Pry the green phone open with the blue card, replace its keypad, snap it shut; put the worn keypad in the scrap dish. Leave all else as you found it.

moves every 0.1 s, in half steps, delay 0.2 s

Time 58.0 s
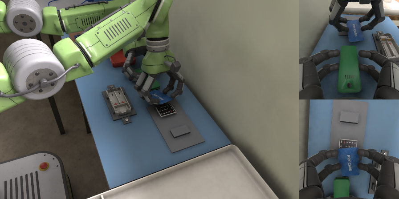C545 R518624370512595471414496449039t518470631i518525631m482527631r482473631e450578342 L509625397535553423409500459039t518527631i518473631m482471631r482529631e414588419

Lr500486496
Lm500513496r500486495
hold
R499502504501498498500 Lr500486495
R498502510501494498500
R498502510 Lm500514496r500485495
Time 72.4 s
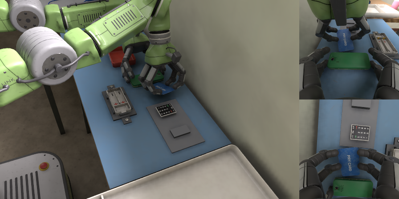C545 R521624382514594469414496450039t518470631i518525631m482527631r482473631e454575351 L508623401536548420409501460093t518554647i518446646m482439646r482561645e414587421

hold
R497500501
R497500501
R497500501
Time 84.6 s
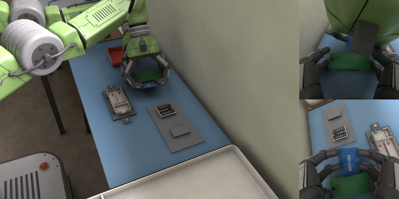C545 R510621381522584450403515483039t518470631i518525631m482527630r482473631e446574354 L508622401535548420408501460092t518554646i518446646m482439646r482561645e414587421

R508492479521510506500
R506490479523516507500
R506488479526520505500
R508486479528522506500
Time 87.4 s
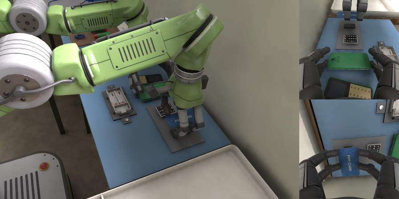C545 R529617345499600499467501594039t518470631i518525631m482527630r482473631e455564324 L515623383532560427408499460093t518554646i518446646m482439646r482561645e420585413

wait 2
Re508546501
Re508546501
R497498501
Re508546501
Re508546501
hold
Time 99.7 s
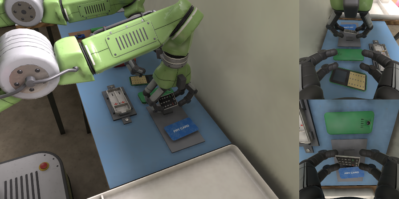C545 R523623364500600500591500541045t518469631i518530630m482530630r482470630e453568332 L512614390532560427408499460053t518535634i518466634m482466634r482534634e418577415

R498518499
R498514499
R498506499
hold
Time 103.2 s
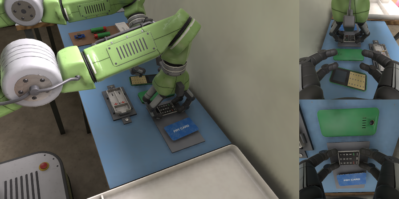C545 R523628365500600500592500540047t519468636i518531636m482531636r482469636e453571332 L512614390532560427408499460053t518535634i518466634m482466634r482534634e418577415

R498500499i500499499m500499499r500501499
hold
Ri500499500
Rt500502498i500498498m500497498r500503498
hold
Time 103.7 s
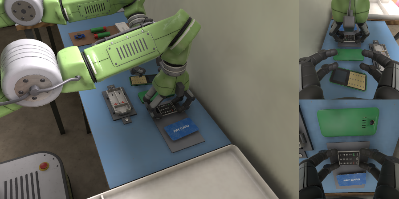C545 R523628365500600500592500540047t519468636i518531635m482531635r482468635e453571332 L512614390532560427408499460053t518535634i518466634m482466634r482534634e418577415

hold
R498482499 L497500501502492505500e499506497
R498464499 L497500503507484511500e494514493
R496442500504502500500 L497500503509476516500
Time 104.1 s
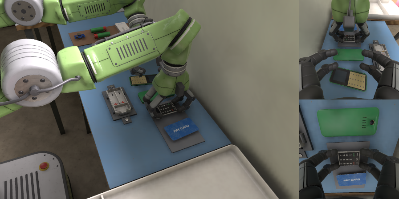C545 R523628365500600500592500540047t518468634i518531634m482531634r482469634e453571332 L512614390532561427409499459053t518535634i518466634m482466634r482534634e417577415

R494430500509502504500 L498502506509472521500
R491424496526502510500 L497502507512466524500
R485432494545502517500 L499502508514464525500
R483442494554502521500 L500502506514462525500
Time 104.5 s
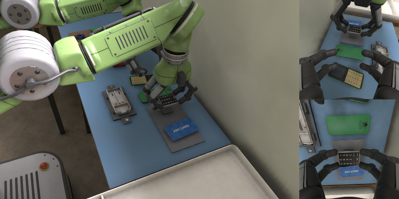C545 R522613365497600509592499539047t518468634i518531634m482531634r482469634e454564330 L512615392536571440421490440053t518535634i518466634m482466634r482534634e414578412

R482452495556502521500 L500502506513462527500e506496485
R482458495556502521500 L499504508513462527500
R480462497558502522500 L499502508513462527500
R482462497558502522500 L498502510515464527500e523488485
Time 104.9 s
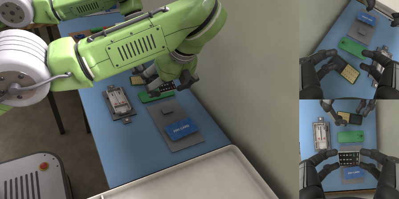C545 R519602365484586548593497536047t518468634i518531634m482531634r482469634e454563320 L513616394536584458444483419053t518535634i518466634m482466634r482534634e415576409

R481462499558502522500 L499502508515464527500e529492485
R481462499558502522500 L501504509513462527500
R479464499556502521500 L501504509514462525500e535484486
R478464500556502521500 L499504508514462525500e540490485
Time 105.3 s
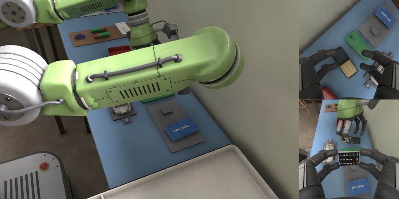C545 R515592366474556579594497533047t518468634i518531634m482531634r482469634e454565313 L513617397527593476472484405053t518535634i518466634m482466634r482534634e420572406

R478464500556502521500 L501502509514464525500e545488487
R480466503556502521500 L501502509512466524500e545488489
R480468503554502521500 L498502510511468521500e542488490
R481470504547502518500r500503499 L499502508510474519500e535482492
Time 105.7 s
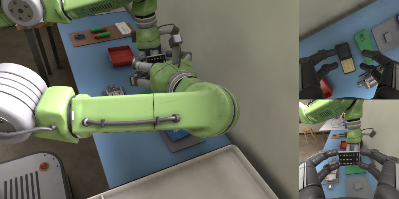C545 R511584366470516594595498530047t518468634i518531634m482531634r482469634e452572310 L513619399513599492501491400053t518535634i518466634m482466634r482534634e429570403

R484474503539500515500 L498500506508480514500e532482495
R486480503530500511500 L499500504507484511500
R490488503521500508500e499510504 L499500504505488508500e520492497
R493492502511500504500
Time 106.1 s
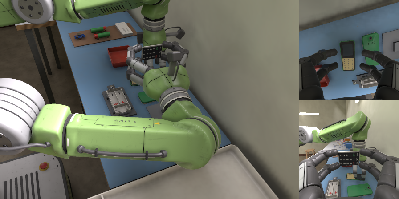C545 R508578366471487595596499529047t518468634i518531634m482531634r482469634e449577310 L513619401503600499516498401053t518535634i518466634m482466634r482534634e435566401

R495498502 L496500500500498500500
L496500500
hold
hold
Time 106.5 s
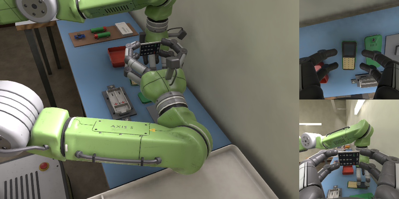C545 R508576366472479594596500529047t519468634i518531634m482531634r482469634e449578310 L513619401500600500521500402053t518535634i518466634m482466634r482534634e436566401

hold
L497516501
L497534501
L497542503
L497538503
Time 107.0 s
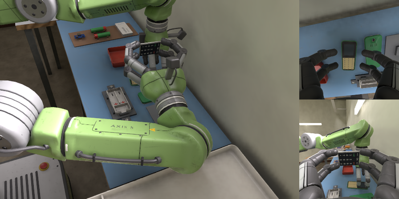C545 R508576366472479594596500529047t518468634i518531634m482531634r482469634e449578310 L513623401500600500521500402053t518535634i518466634m482466634r482534634e436568401

L497530501
L497520501
Rt500501500 L497510501
L496508500
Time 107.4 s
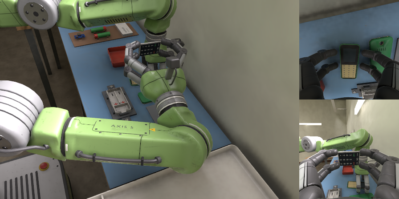C545 R508576367472479594596500529047t518468634i518531634m482531634r482469634e449577310 L513629401500600500521500402053t518534634i518466634m482466634r482534634e436572401

Lm500499500
hold
Lt500498498i500502497m500502497r500497497
Rm500497498 Lt500495497i500505497m500505497r500495497
Lm500505498
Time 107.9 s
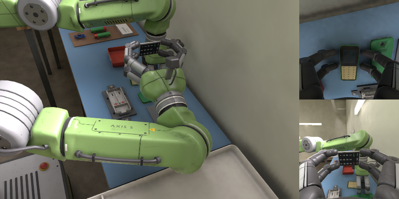C545 R507576366472479594596500529047t519468634i518531634m482531634r482469634e449578310 L513630401501600500521500402052t518534633i518466633m482466633r482534633e436572401

Rm500497499 Lt500497499i500504499m500504499r500496499
Lt500498500i500504500m500504500r500496500
hold
Lt500496500
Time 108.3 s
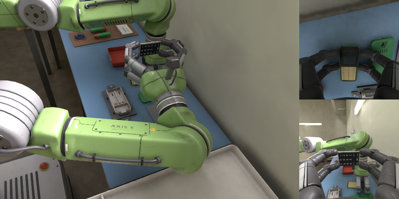C545 R508576366472479594596500529047t519468634i518531634m482531633r482469634e449578310 L513630401501600500520500402043t518530630i518471631m482471631r482529631e435572401

Li500503499m500503499r500497499
Lt500495499i500505498m500505498r500494498
hold
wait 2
L495488502
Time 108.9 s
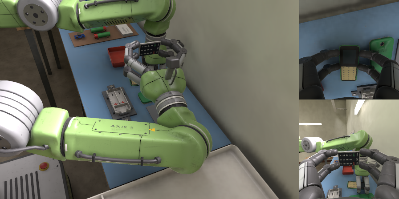C545 R508576366472479594596500529047t519468634i518531634m482531633r482469634e449578310 L513630401501600500520499402040t518528630i518472631m482472631r482528631e435572401

L495472502502500501500
L490456509508500490500
L482452514515500478500
L473456522519500467500
L467462526524500460500
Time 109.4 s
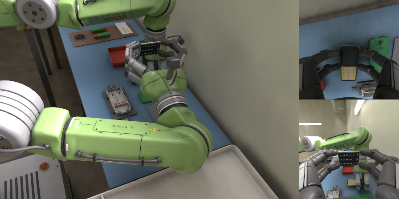C545 R508576367472479594596500529047t519468634i518531634m482531633r482469634e449578310 L512624402506600504521502402039t518528630i518472631m482472631r482528631e430573401

L465466530526500459500
L466468532526498459500
L469470531525498456500
Re501500503 L469472531527500457500e415570498
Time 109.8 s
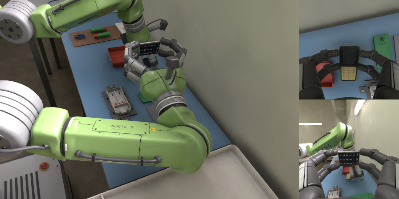C545 R507576366472479594596500529047t519468634i518531634m482531633r482469634e449578310 L507615408535592520523513403039t518528630i518472631m482472631r482528631e411587399

Re501500503 L470474529527500457500e417568499
L470478527527500457500
L472482528527498457500
L474486529528498455500
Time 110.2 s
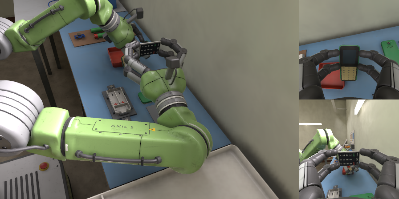C545 R508576367472479594596500529047t519468634i518531634m482531633r482469634e449577310 L500608416564567537530523407039t518528630i518472631m482472631r482528631e392601399

L476492525528500455500
L476496523528500455500
L479498522528500455500
L481500521528500455500
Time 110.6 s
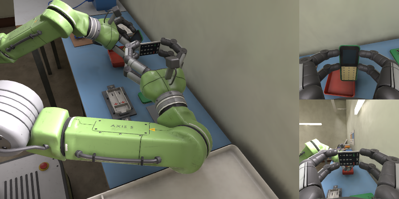C545 R508576367472479594596500529047t519468634i518531634m482531633r482469634e449577310 L496605421579539547538529412039t518528630i518472631m482472631r482528631e374610401

L481502521525500456500
L482504519524500458500
Ri500499500r500503499 L485504516522500464500
Rt500502499m500498500 L489504511518500470500
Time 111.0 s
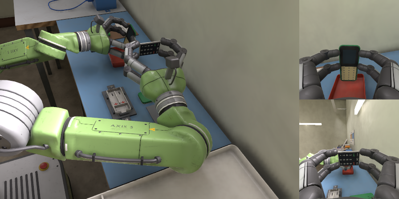C545 R508576367472480594596500529047t519468634i518531634m482531633r482469634e449578310 L492603427586499552549531419039t518528630i518472631m482472631r482528631e363617402

L495504507511500483500
Ri500498500 L497502501
Rm500497499
Rt500501500
